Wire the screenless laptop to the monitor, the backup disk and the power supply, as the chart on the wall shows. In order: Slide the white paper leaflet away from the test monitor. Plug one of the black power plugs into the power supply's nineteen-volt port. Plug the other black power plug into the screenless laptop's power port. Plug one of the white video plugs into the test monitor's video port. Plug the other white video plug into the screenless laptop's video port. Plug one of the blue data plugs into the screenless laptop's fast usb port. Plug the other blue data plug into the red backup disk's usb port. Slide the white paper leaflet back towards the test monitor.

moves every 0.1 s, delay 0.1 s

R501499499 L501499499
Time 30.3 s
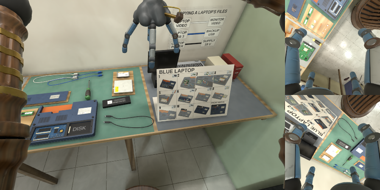C547 R509569382500600500400500500196t500390679i609500679m500609679r391500679e601522339 L327569298500600500600500501196t500610679i610500679m500390679r390500679e418519342

R501498499 L501498499
R501495499e499498501 L501495499e502498501
R502491498e499493501 L502490498e502493501
R502486498e499488502 L502485498e502488502
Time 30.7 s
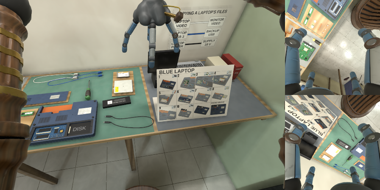C547 R509568382500600500400500500196t500390679i609500679m500609679r391500679e601522339 L327569298500600500600500501196t500610679i610500679m500390679r390500679e418520342

R501483498e499485502 L501482498e501485502
R501479499e498482502 L501479499e501482501
R501476499e497480501 L501475499e502481501
R501473499e497479501 L501472499e502479500
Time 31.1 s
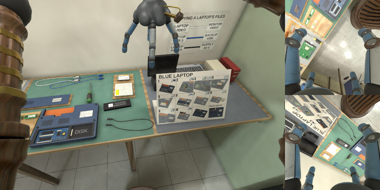C547 R509568382500600500400500500196t500390679i609500679m500609679r391500679e601523339 L327568298500600500600500501196t500610679i610500679m500390679r390500679e418520342

R502476498e498481501 L501476499e501481501
R502479498e499482502 L502479499e501482502
R501479499e498481502 L502478499e502481502
R501478499e498480502 L501477499e502480501
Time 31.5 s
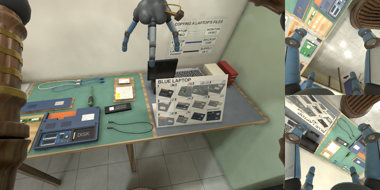C547 R509567382500600500400500500196t500390679i609500679m500609679r391500679e601523339 L327567298500600500600500501196t500610679i610500679m500390679r390500679e418520342

R501478499e498481501 L501478498e501481501
R501479498e498482501 L501479498e501482501
R501480498e498483502 L501480498e502483502
R502479499e499482502 L501479499e502482502
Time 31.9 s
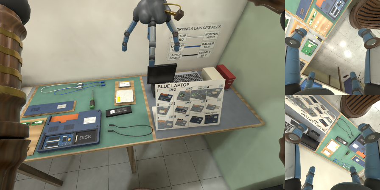C547 R509567382500600500400500500196t500390679i609500679m500609679r391500679e601522339 L327567298500600500600500501196t500610679i610500679m500390679r390500679e418519341

R502477499e498480501 L502477499e502481502
R502478498e498481501 L502478499e502481501
R501480498e498483502 L501480498e502483501
R501481499e498483502 L501480498e501484502
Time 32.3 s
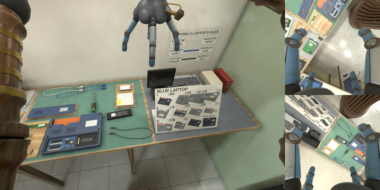C547 R509567382500600500400500500196t500390679i609500679m500609679r391500679e601522338 L327567298500600500600500501196t500610679i610500679m500390679r390500679e418519341

R501479499e498482502 L501479499e501483502
R501480498e499482502 L501479499e502482502
R502480498e499481502 L502479499e502481502
R502478499e498480501 L502477498e502480501
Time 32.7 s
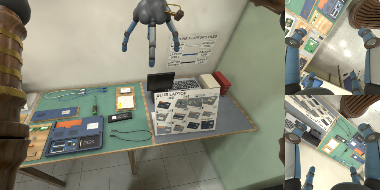C547 R509567382500600500400500500196t500390679i609500679m500609679r391500679e601523339 L327567298500600500600500501196t500610679i610500679m500390679r390500679e418520341

R502477499e498481501 L502477498e502481501
R501479498e498482502 L501479498e502482501
R501479498e498482502 L501479499e501482502
R501478499e498481502 L501478499e502481502
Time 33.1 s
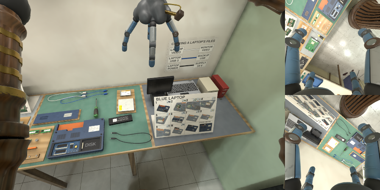C547 R509567382500600500400500500196t500390679i609500679m500609679r391500679e601522338 L327567298500600500600500501196t500610679i610500679m500390679r390500679e418520341

R501478499e498480502 L501478499e502481502
R502479498e498480501 L502478498e502481502
R502480498e499481501 L502479498e502482502
R502482498e499483502 L502482498e502483502
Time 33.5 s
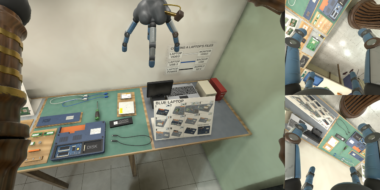C547 R509567382500600500400500500196t500390679i609500679m500609679r391500679e601523338 L327568298500600500600500501196t500610679i610500679m500390679r390500679e418520341

R502486498e499487502 L501486498e502486502
R501492499e498492502 L501491499e502492502
R501496499 L501495499
hold
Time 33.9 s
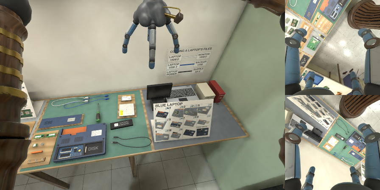C547 R509569382500600500400500500196t500390679i609500679m500609679r391500679e601522339 L327569298500600500600500500196t500610679i610500679m500390679r390500679e418519342

hold
hold
hold
R510511501501500501500t500502500i499500500m500499500r501500500 L506503500t500498500i498500500m500502500r502500500
R520525506502500502500t500507500i493500500m500493500r507500500 L510510504t500493500i493500500m500507500r507500500
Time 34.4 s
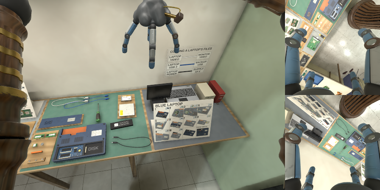C547 R509569382500600500400500500196t500390679i609500679m500609679r391500679e601522338 L327569298500600500600500501196t500610679i610500679m500390679r390500679e418519341

R530538510502500502500t500512500i488500500m500488500r512500500e529526497 L516515508t500488500i488500500m500512500r512500500
R537546513502500503500t500511500i489500500m500489500r511500500e532529495 L518518510t500489500i488500500m500512500r512500500
R539551513503500503500t500508500i489500500m500489500r511500500e535533492 L519521510t500492500i489500500m500511500r511500500
R538551512503500503500t500505500i489500500m500489500r511500500e533535491 L518521509t500495500i489500500m500511500r511500500
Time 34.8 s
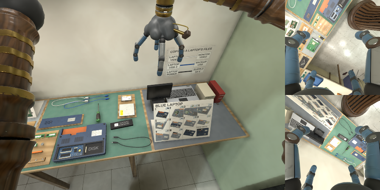C547 R520584387497600503400497499177t500402679i598500679m500598679r402500679e614532337 L332576301500600500600500500177t500598679i598500679m500402679r402500679e424523345

R537550512503500503500t500504500i489500500m500489500r511500500e530534490 L517521509t500495500i489500500m500511500r511500500
R537550512503500502500t500506500i489500500m500489500r511500500e529535488 L517521509t500494500i489500500m500511500r511500500
R537550512503500502500t500507500i489500500m500489500r511500500e527536487 L517522509t500493500i489500500m500511500r511500500
R537550513503500503500t500508500i489500500m500489500r511500500e526536485 L517521510t500492500i489500500m500512500r512500500
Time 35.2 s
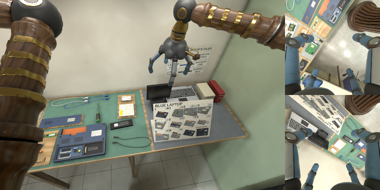C547 R536607393493600506400493499157t500409679i585500679m500585679r415500679e628547331 L340585306500600500600500501156t500591679i585500679m500415679r415500679e432530348

R537550513503501503500t500509500i489500500m500489500r511500500e524536484 L517521510t500491500i488500500m500512500r512500500
R536549512504501502500t500509500i489500500m500489500r511500500e521534484 L517521509t500491500i488500500m500512500r512500500
R530541510503500502500t500509500i488500500m500488500r512500500e515528488 L514517507t500491500i488500500m500512500r512500500
R522530507502500502500t500509500i488500500m500488500r512500500e509520491 L510512505t500491500i488500500m500512500r512500500
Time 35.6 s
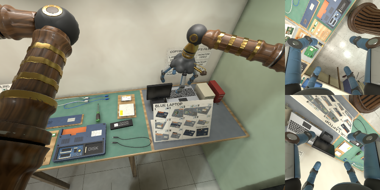C547 R552631400489599510401489499133t500420679i572500679m500572679r428500679e639563324 L347596311500600500600500501131t500580679i571500679m500429679r429500679e441536350

R511515503t500509500i488500500m500488500r512500500e504511496 L504507502t500491500i488500500m500512500r512500500
R502503500t500510500i488500500m500488500r512500500e499503501 Lt500489500i488500500m500512500r512500500
R499498499501500499500t500512500i487500500m500487500r513500500e497501503 Lt500488500i488500500m500512500r512500500
Rt500512500i487500500m500487500r513500500 Lt500488500i487500500m500513500r513500500
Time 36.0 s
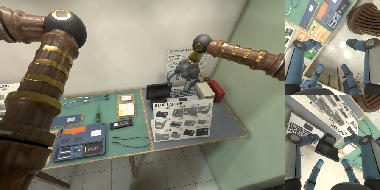C547 R557638402487598512401487499107t500432679i558500679m500558679r442500679e642566321 L349598313500600500600500501105t500568679i557500679m500444679r444500679e444538351

Rt500512500i487500500m500487500r513500500 Lt500487500i487500500m500513500r513500500
Rt500513500i487500500m500487500r513500500 Lt500487500i487500500m500513500r513500500
Rt500513499i487500499m500487499r513500499 Lt500487500i487500500m500513500r513500500
R500499498t500513499i492500499m500492499r508500499 L500499498t500487500i487500500m500513500r513500500
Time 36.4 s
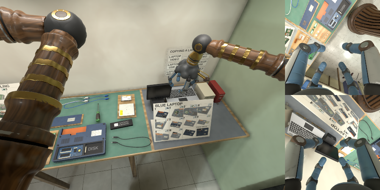C547 R558638402488598512401488498075t500447679i542500679m500542679r458500679e642567321 L349599313500600500600500501073t500552679i541500679m500459679r459500679e444538351

R499498498t500513500i494500500m500494500r506500500 L500499497t500487499i488500499m500512499r512500499
R499498498t500512500i496500500m500496500r504500500 Lt500487499i493500499m500507499r507500499
Rt500502499i495500498m500495498r506500498 Lt500488500i495500500m500505500r505500500
Rt500513493i477500489m500477489r523500489 Lt500498499i495500498m500505498r505500498
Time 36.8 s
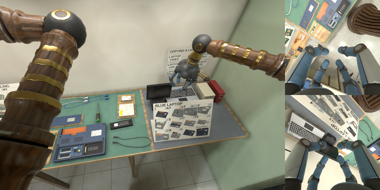C547 R557638402487598512401488498050t500464679i533500679m500533679r467500679e642567321 L349598312500600500600500501043t500535679i528500679m500473679r473500679e444538351

Rt500504500i499500500m500499500r501500500 Lt500487493i477500488m500523488r523500488
Rt500510497i489500495m500489495r510500495 L500499499t500496500i499500500m500500501r500500501
Rt500516492i480500488m500480488r519500488 Lt500492498i491500496m500509496r509500496
Rt500497503i508500504m500508504r492500504 Lt500486493i482500489m500518488r518500488
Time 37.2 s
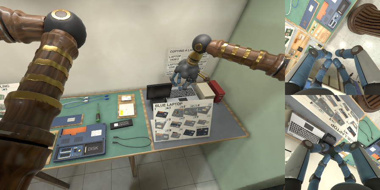C547 R558638402488598512401488498032t500472676i523500675m500523675r477500675e642567321 L349598312500600500600500501017t500523675i514500673m500486673r486500673e444538351

Lt500502502i508500504m500492503r492500503
Rt500488507 L500501499
L501502501501501500500
L502502503
